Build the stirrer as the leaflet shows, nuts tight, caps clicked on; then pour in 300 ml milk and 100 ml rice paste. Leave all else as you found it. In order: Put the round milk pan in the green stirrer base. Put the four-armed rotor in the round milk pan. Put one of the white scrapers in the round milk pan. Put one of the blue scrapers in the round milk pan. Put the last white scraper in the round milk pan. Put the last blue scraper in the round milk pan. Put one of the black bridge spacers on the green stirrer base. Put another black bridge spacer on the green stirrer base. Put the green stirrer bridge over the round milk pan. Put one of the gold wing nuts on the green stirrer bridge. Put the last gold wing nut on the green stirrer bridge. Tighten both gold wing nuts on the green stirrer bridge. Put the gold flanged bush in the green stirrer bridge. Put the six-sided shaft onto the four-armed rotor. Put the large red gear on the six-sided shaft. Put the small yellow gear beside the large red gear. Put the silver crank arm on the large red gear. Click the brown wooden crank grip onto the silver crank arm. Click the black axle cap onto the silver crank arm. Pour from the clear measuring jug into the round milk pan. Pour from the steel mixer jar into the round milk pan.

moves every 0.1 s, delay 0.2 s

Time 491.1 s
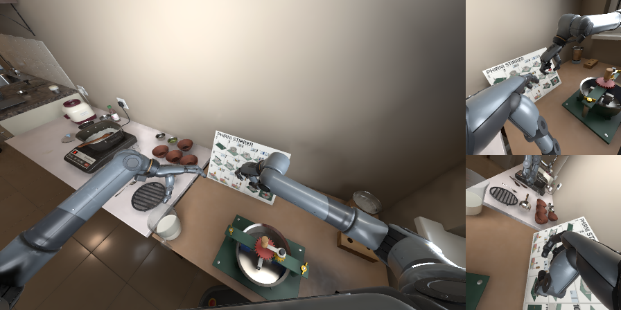C545 R515650353500600500430500572015t517525607i526569609m506544575r487540567e597603275 L454633332532589466427500431096t517536607i532370606m506369607r480369604e386595250 E496546

L477514493494490493500
L472517491492487491500
L469518490492486490500
L467519490493486490500
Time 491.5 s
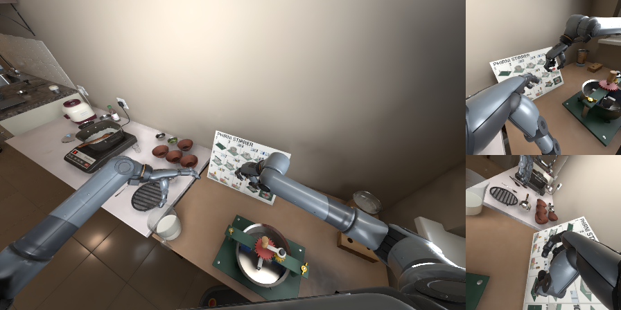C545 R515650353500600500430500572015t517525607i526569609m506544575r487540567e598603275 L446638329544583465437501423096t517536607i532370606m506369607r480369604e385596241 E496546

L468519490493486489500
L469520490493486488500
L469521490494486488500
L468521490495486489500
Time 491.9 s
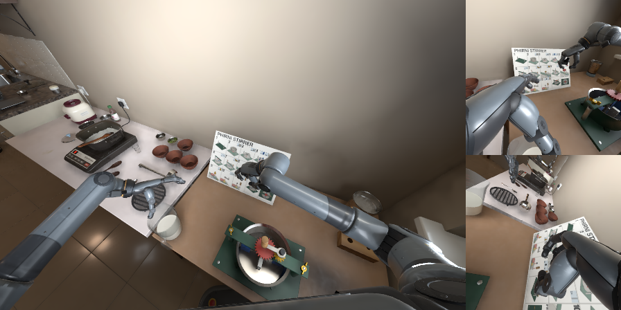C545 R515650353500600500430500572015t517525607i526569609m506544575r487540567e598603275 L433645325564570468455501411096t517536607i532370606m506369607r480369604e386599231 E496546

L469521489496485488500
L469521489497485488500
L470522489497486487500
L471523490498486487500
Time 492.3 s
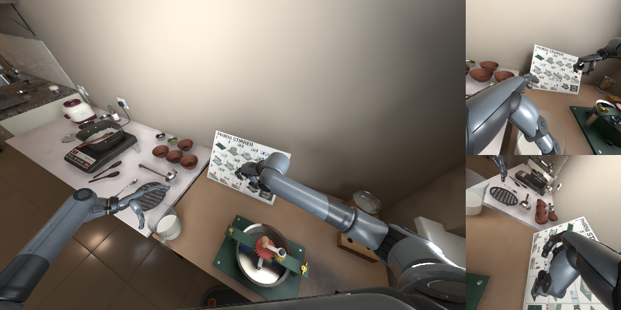C545 R515650353500600500430500572015t517525607i526569609m506544575r487540567e598603275 L422653321579557478473500404096t517536607i532370606m506369607r480369604e389602225 E496546

L471524490498486487500
L472525490499486487500
L474526490500486488500
L478526491500487489500
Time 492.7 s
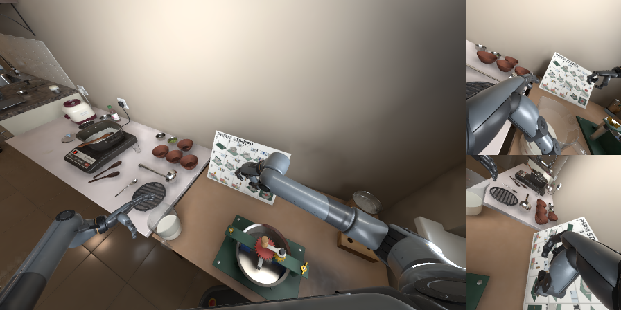C545 R515650353500600500430500572015t517525607i526569609m506544575r487540567e598603275 L409662317592540495495500400096t517536607i532370606m506369607r480369604e395607222 E496546

L483525493501488490500
L490519496501491492500
L495512498500495495500
L498505499500498498500
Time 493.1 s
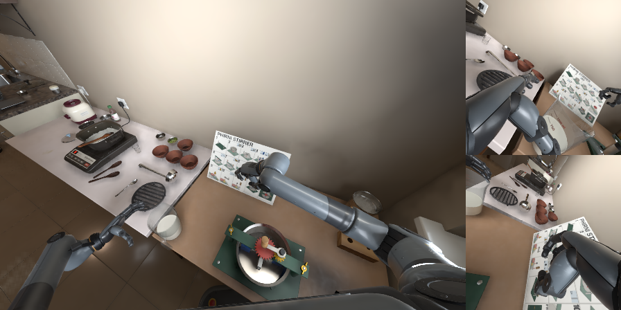C545 R515650353500600500430500572015t517525607i526569609m506544575r487540567e598603275 L400674313596522516516500401096t517536607i532370606m506369607r480369604e401613227 E496546

L500502499500499500500
L500500500
hold
hold
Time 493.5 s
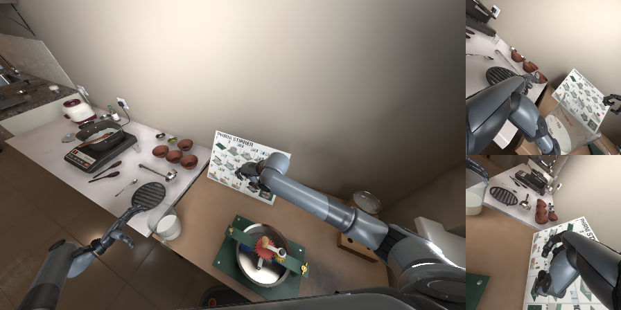C545 R515650353500600500430500572015t517525607i526569609m506544575r487540567e598603275 L399676313596519519520500402096t517536607i532370606m506369607r480369604e402613229 E496546

L505501500t500495504i499506505m500505505r501505505
L511501500e501500492
L519502499m500505505r501506505
L524503499500499500500t500497504i500504503m500505503r500504503
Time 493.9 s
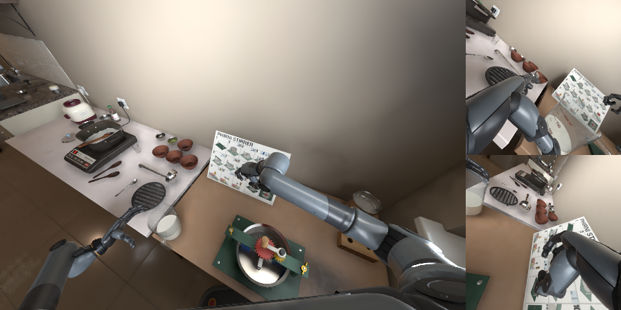C545 R515650353500600500430500572015t517525607i526569609m506544575r487540567e598603275 L401676313596519519520500402096t517534608i531373609m506371610r480372607e402614228 E496546

L528504501t500498501i500502501m500502500
L528503503t500500501i500501501m500502501
L526503504t500498501
L523503505t500494504i500503502m500502502
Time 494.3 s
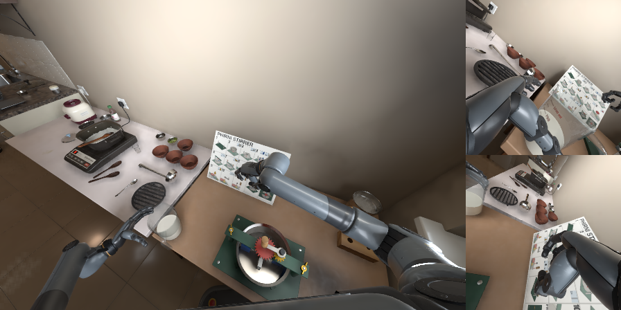C545 R515650353500600500430500572015t517525607i526569609m506544575r487540567e597603275 L412677314596519520520500402096t517531612i531378612m506376613r480377611e406616222 E496546

L517502504t500500501i500501501m500501501
L510501502t500499501i500501501
L505501501t500503499i500499500
hold
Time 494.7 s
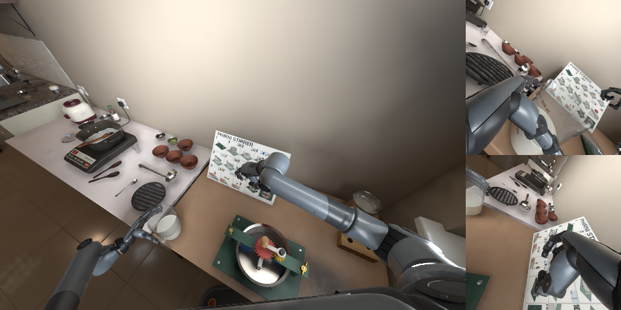C545 R515650353500600500430500572015t517525607i526569609m506544575r487540567e597603275 L420678315596519520520500402096t517528614i531379613m506377614r480377611e409617220 E496546

L500500500
hold
hold
L501500500
L502500501
